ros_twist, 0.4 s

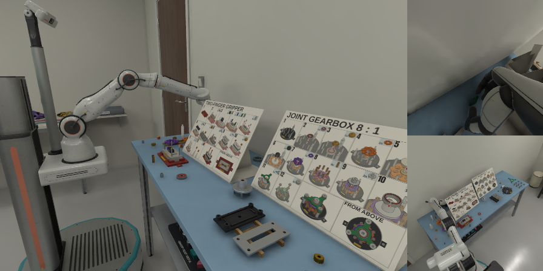R 810 -218 17, 1 0 -100, 40 -92 0, 23, tips 24 35 155, 24 98 157, 9 62 106, -14 57 94, -30 55 85. Base. Camera 160 -1260 387, 43 86 -26, 89 -45 -1

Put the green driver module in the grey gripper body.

twist: {linear: {x: 0.000, y: 0.000, z: 0.000}, angular: {x: 0.00, y: 0.00, z: 0.00}}
gripper: {position: 0.006}
thumb: {thumb_x: 0.000, thumb_y: 0.032, thumb_z: 0.001}
index: {index_x: 0.003, index_y: -0.021, index_z: 0.000}
middle: {middle_x: 0.000, middle_y: 0.000, middle_z: 0.000}
ring: {ring_x: 0.000, ring_y: 0.000, ring_z: 0.000}
little: {little_x: 0.000, little_y: 0.000, little_z: 0.000}
cmd_vel: {linear: {x: 0.000, y: 0.000}, angular: {z: 0.000}}
